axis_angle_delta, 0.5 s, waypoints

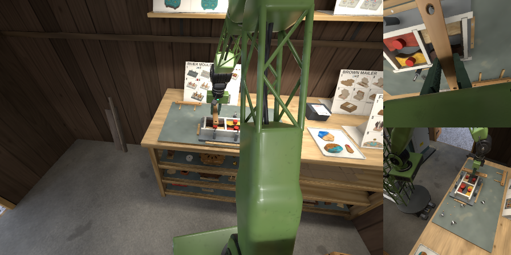R 716 -63 984, 1 1 -100, 22 98 1, 27. Base. Camera 22 181 1534, 73 -11 -67, -15 -99 0

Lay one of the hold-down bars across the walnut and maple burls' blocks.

position: -1.0 -0.5 -1.5; rotation: -0.12 0.16 -0.98 3.6; gripper: 0.0
base: 0.0 0.0 0.0
